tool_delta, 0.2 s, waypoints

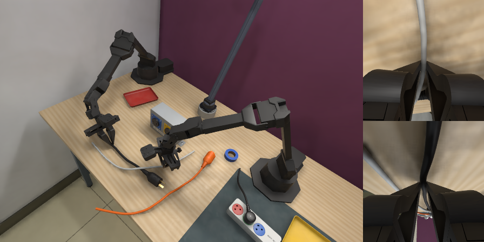R -225 757 563, 41 82 -40, 69 1 73, 9. L 13 759 465, -15 99 -7, 43 0 -90, 7. Camera 778, 8 72 69, 99 -12 0

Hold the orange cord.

R500500500500500500491 L494499473501499500493
